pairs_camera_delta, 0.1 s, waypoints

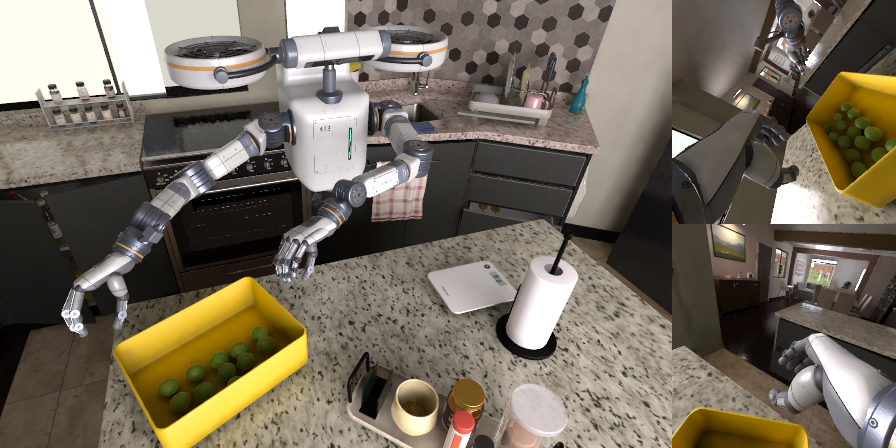R -446 192 783, 5 100 3, -81 6 -58, 41, tips 15 19 124, 21 75 126, 4 75 125, -12 76 122, -27 78 109. L -90 111 892, -16 99 6, 77 8 63, 42, tips 15 -19 124, 21 -75 126, 4 -75 125, -12 -76 122, -27 -78 109. Camera 879, 1 -81 -59

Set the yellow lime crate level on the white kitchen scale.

R: position x=+0 y=+20 z=+15 rotation rx=-0.6 ry=+0.2 rz=-0.2 grip=+1 thumb thumb_x=+0 thumb_y=+0 thumb_z=+0 index index_x=+0 index_y=+1 index_z=+0 middle middle_x=+0 middle_y=+0 middle_z=+0 ring ring_x=+0 ring_y=+0 ring_z=+0 little little_x=+0 little_y=+0 little_z=+0 | L: position x=+0 y=+21 z=+14 rotation rx=+0.2 ry=-0.7 rz=+0.1 grip=-1 thumb thumb_x=+0 thumb_y=+0 thumb_z=+0 index index_x=+0 index_y=+0 index_z=+0 middle middle_x=+0 middle_y=+0 middle_z=+0 ring ring_x=+0 ring_y=+1 ring_z=+0 little little_x=+0 little_y=+0 little_z=+0
